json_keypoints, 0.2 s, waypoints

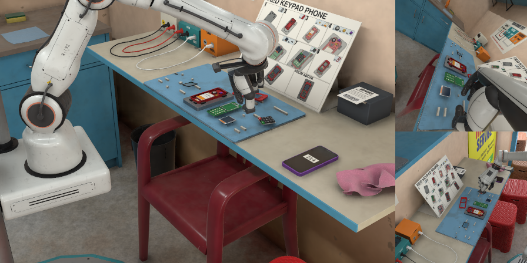R 606 -107 64, 13 -3 -99, 22 98 0, 16, tips 24 40 154, 24 94 156, 9 62 106, -14 57 94, -31 55 84. Base. Camera -131 -1332 791, 37 79 -49, 90 -44 -2
{"arm": {"points": [590.3, -103.5, 183.1, 601.9, -125.0, 64.2, 609.9, -89.5, 64.2], "thumb": [23.9, 40.1, 154.2], "index": [24.4, 93.6, 156.1], "middle": [8.8, 62.0, 105.5], "ring": [-13.8, 56.8, 93.8], "little": [-30.5, 55.2, 84.3]}, "base": [0.0, 0.0, 0.000]}

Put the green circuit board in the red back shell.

{"arm": {"points": [572.9, -76.3, 184.7, 601.0, -102.4, 69.2, 606.4, -62.2, 68.5], "thumb": [23.9, 37.2, 154.6], "index": [24.2, 95.7, 156.0], "middle": [8.3, 61.6, 105.4], "ring": [-13.9, 56.8, 94.0], "little": [-29.9, 55.2, 84.1]}, "base": [-0.1, -0.2, 0.000]}
